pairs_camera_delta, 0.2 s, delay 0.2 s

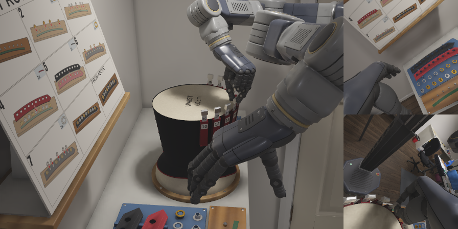R 168 -44 1031, -9 94 34, 85 25 -47, 0, tips 15 37 123, 16 54 125, 6 45 63, -10 43 56, -22 42 51. L 97 107 576, 5 89 46, 99 2 -15, 96, tips 15 12 123, 21 -106 124, 4 -106 125, -13 -107 122, -28 -104 102. Base. Camera 728, -5 -89 -46

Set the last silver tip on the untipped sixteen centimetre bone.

R: position x=+0 y=+6 z=+4 thumb thumb_x=+3 thumb_y=+21 thumb_z=-8 index index_x=+4 index_y=-22 index_z=-9 middle middle_x=+0 middle_y=+0 middle_z=+1 ring ring_x=-1 ring_y=+0 ring_z=+1 little little_x=+1 little_y=-1 little_z=+1 | L: position x=+0 y=+0 z=+0 | base forward=+0 left=+0 turn_left=+0.0
